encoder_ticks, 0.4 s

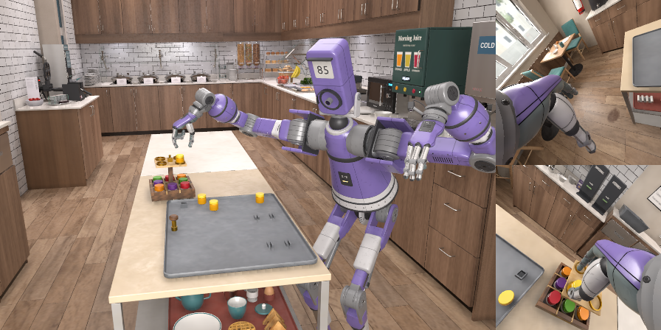R joints 142 105 -77 101 74 -87 26, 372 -594 236, 2 0 -100, 83 -56 1, 26, tips 15 18 124, 15 75 126, 7 44 74, -10 40 66. L joints 152 93 -74 118 94 -97 26, 388 392 300, 0 0 -100, -100 0 0, 96, tips 15 12 123, 21 -106 124, 4 -106 125, -13 -107 122. Torso joints 326. Base. Camera 1536 770 632, -73 -63 -27, -65 76 -2
3664,3242,1168,3197,2886,1054,2341,26,15,18,124,15,75,126,7,44,74,-10,40,66,3782,3104,1204,3395,3120,946,2343,96,15,12,123,21,-106,124,4,-106,125,-13,-107,122,326,0,0,2048

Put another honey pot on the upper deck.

3664,3244,1168,3195,2888,1056,2338,26,15,18,124,15,75,126,7,44,74,-10,40,66,3784,3103,1206,3398,3121,943,2346,96,15,12,123,21,-106,124,4,-106,125,-13,-107,122,326,-12,-16,1994
